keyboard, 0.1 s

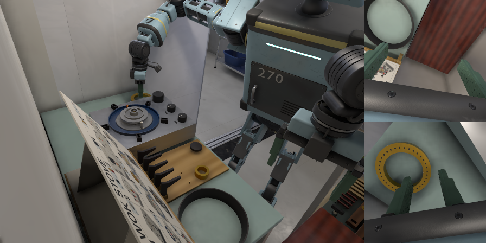R -158 554 973, 0 100 0, 10 0 -99, 41. L 258 328 295, 0 100 0, 75 0 -66, 110. Base. Camera 1426, 4 59 81, 100 -8 0

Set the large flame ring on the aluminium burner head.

R> f1
